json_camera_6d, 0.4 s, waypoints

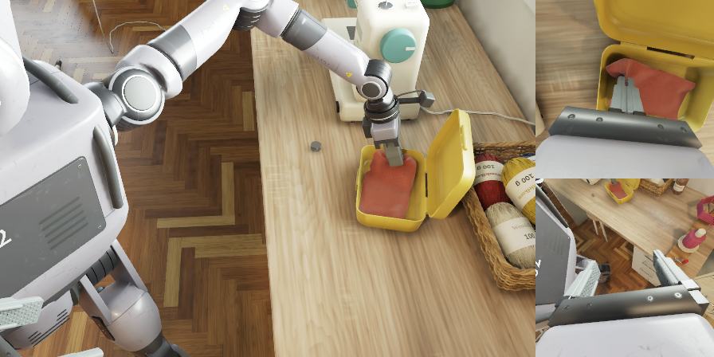R -214 160 570, 54 5 84, 77 37 -52, 94. L 275 -43 1210, 34 71 62, -19 70 -69, 3. Camera 877, 0 -70 -71
{"right": {"position": [-0.214, 0.160, 0.570], "rotation": [0.339, -0.926, -0.165, 0.769, 0.374, -0.518], "gripper": 0.094}, "left": {"position": [0.275, -0.043, 1.210], "rotation": [0.920, -0.112, -0.375, -0.195, 0.699, -0.688], "gripper": 0.003}}

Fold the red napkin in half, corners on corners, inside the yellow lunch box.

{"right": {"position": [-0.214, 0.160, 0.570], "rotation": [0.339, -0.926, -0.165, 0.769, 0.374, -0.518], "gripper": 0.094}, "left": {"position": [0.275, -0.025, 1.227], "rotation": [0.920, -0.113, -0.375, -0.194, 0.701, -0.686], "gripper": 0.005}}
